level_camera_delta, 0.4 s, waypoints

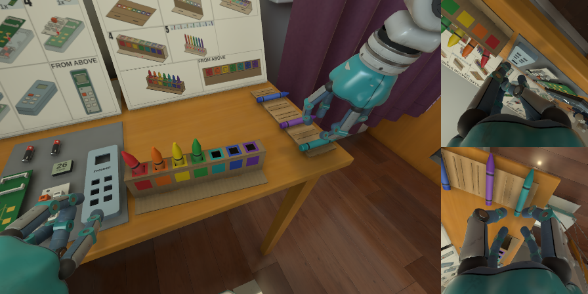R 194 236 283, -15 97 17, -15 15 -98, 37, tips 0 -25 124, 25 0 123, 0 25 123, -26 0 123. L -179 240 96, -9 56 83, 6 83 -55, 0, tips 0 -22 111, 18 0 130, 0 -25 130, -17 0 131. Base. Head -20 47. Camera 314, 0 73 68, 100 0 0

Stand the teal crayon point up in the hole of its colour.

R536529516469529500501t500500500i500500500m500500500r500500500 L500500500t500498498i501500500m500503500r500500500
